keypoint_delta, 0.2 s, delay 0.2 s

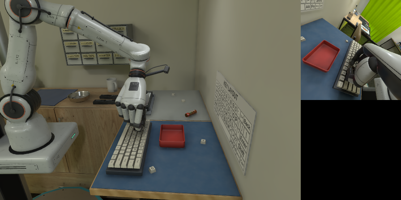R -51 377 650, 1 100 -1, -18 0 -98, 1, tips 26 50 154, 26 81 157, 9 64 89, -14 61 79, -31 60 72. Base. Camera 412, -1 37 93, 100 4 0

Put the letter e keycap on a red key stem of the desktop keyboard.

R500503500498500497500501505t501506497i501494497m500500500r499500500l501500500 B500500500
